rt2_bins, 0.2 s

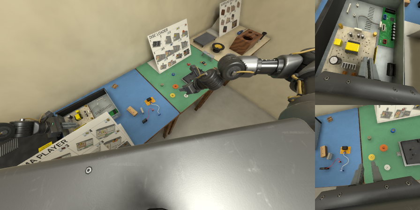R 489 -233 175, 47 33 -82, 58 -82 0, 22. L 408 483 51, 27 -51 -82, -88 -47 0, 5. Base. Camera 114 -11 701, 47 -8 -88, -17 -99 0

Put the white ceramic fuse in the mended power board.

0 128 128 128 128 128 128 203 129 128 124 128 128 128 255 128 128 128
